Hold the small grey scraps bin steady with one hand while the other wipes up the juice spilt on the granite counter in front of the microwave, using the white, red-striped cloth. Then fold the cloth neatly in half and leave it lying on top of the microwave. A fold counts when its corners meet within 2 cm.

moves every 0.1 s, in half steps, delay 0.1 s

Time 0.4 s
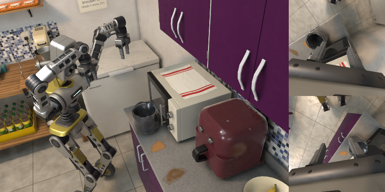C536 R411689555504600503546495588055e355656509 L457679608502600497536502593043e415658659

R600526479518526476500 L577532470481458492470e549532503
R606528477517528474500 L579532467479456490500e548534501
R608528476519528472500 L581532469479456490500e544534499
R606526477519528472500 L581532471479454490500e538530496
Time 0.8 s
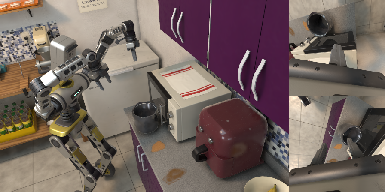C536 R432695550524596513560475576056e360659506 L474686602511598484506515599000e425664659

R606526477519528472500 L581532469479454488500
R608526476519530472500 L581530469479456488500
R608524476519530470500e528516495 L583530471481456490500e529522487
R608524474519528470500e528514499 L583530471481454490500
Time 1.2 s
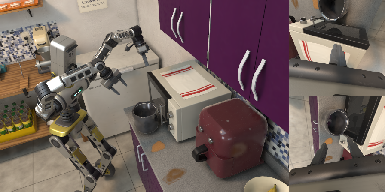C536 R455700545546587519567452557056e366663503 L491692595525594476475530592000e431670657

R606524475519528472500e532518503 L583532471479454490500
R606524473519528472500e539522506 L581530471479456490500
R606524473519528472500e542522514 L582530473479456490500
R606522473519530472500 L582530473479454488500e525522469
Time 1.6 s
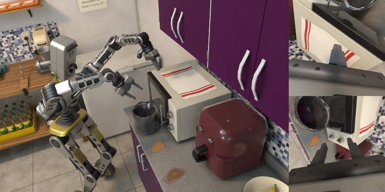C536 R478705540566573519565432535056e373667503 L509699589539588473449545573000e437673652

R604522473519528472500 L584530475481454488500e528528463
R602520475519528472500 L584530473481456490500
R586518477516524476500e547532523 L582530473479456490500
R563512483512518481500e538532514 L578528476479456488500
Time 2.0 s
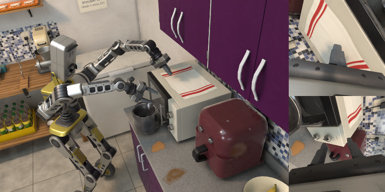C536 R500710534582556512555417512056e384673509 L527706584554581476433559545000e443679643

R537506490507510489500e523522508 L564526481483464490500e521536448
Re511508505 L547524485489474493500
R502500500500502498500 L529520493494484497500
L514516497496492498500
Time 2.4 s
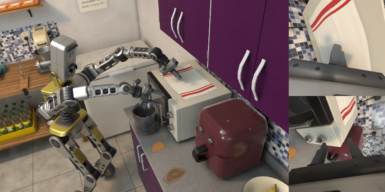C536 R506712532586550509550414506056e389678511 L540712580564575482428566521000e447686632

L504516500
L502520500
L500522500
L500522500
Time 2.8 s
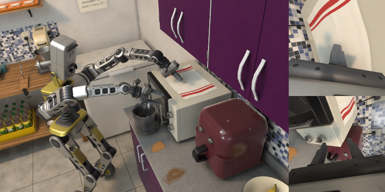C536 R506712532586550509550413505056e389677511 L541716580564574482428567519000e448687631

L500516500
hold
hold
hold
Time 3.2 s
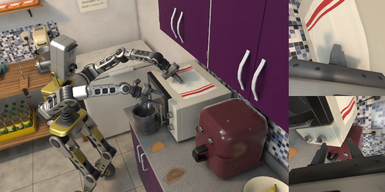C536 R506712532586550509550413505056e389677511 L541718580564574482428567519000e448688633

L500504500
L500508500
hold
R502500500
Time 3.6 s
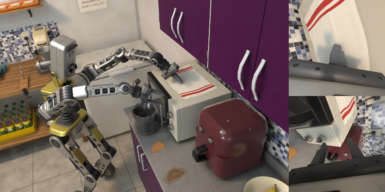C536 R506712532586550509550413505056e389677511 L541718580565574482429567519000e448688633

hold
hold
L483508494
L464506488e497490525
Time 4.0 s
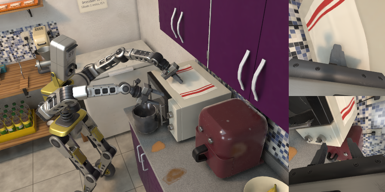C536 R506712532586550509550413505056e389677511 L540718580565574482429567519000e448688633

L450506483e495488529
L448506481
L446506480
L446506482
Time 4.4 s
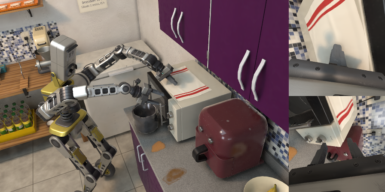C536 R506712532586550509550413506056e389677511 L530718576565574482429568519000e447685639

L446506482
L448506483
L460504486
L477502492
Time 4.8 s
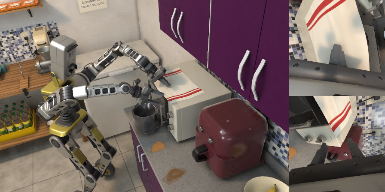C536 R506712532586550509550413505056e389677511 L519718572565574482429567519000e444680642

L490492497
L492482501500498500500
L481472510500498496500
L462468522499498494500
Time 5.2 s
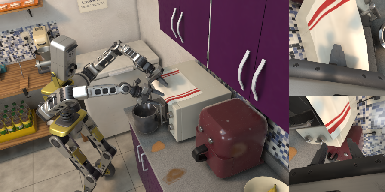C536 R506712532586550509550413505056e389677511 L517716572565574483429567518000e443678642

L442468540497496492500
L429468552497494490500e472484575
L426478562499494490500
L429492568499496490500e475510587
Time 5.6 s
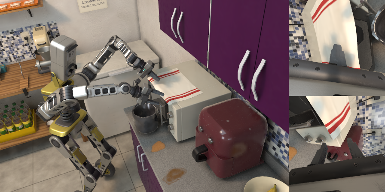C536 R506712532586550509550413505056e389677511 L504709581571569484433572515000e437674654

L433504573497496488500e478528591
L434510577497496488500e482544590
L436512577499494488500e483550584
L441510573499494490500e484552574
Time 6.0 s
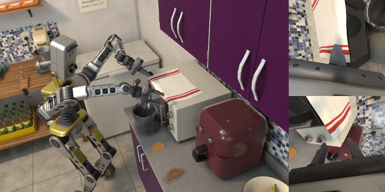C536 R506712532586550509550413505056e389677511 L489710597577562484439578512000e432679673

L452508557499496492500e490552557
L466506542499498494500
L484506522
hold
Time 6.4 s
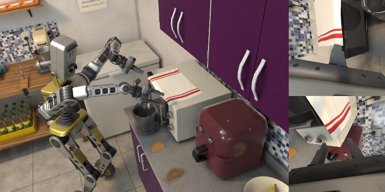C536 R506712532586550509550413505056e389677511 L480711608581557485444582510000e429690686

L500500500
hold
R502502502 L502502500500500500540
R514516502 L514516497500500500540
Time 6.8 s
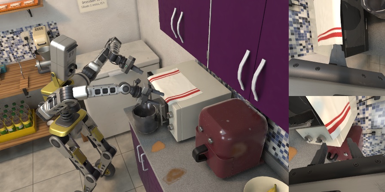C536 R506712532586550509550413505056e389677511 L480711608581557486444582510000e429690687

R527530505 L523532493500500500540
R535536506 L531538493500500500518
R535532506 L529532493
R531526505 L528524495
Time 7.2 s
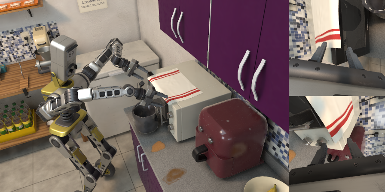C536 R512718533586550509550413506056e393682513 L485717607581557486444582510055e431692686

R526518501 L526520495
R514510501 L516512498
hold
R500500500
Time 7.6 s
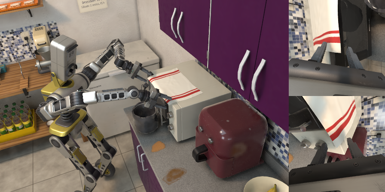C536 R516721534586550509550413505056e398689515 L489721606581557486444582510055e433693685

hold
hold
R500500500500500500460 L500500500500500500460
R498498500500500500460 L500500500500500500460
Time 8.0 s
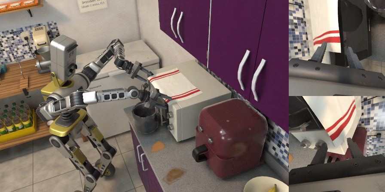C536 R516721534586550509550413505053e398689515 L489721606581557486444582510055e433693685

R500500500500500500462 L500500500500500500460
R500500500 L500500500500500500484
hold
hold
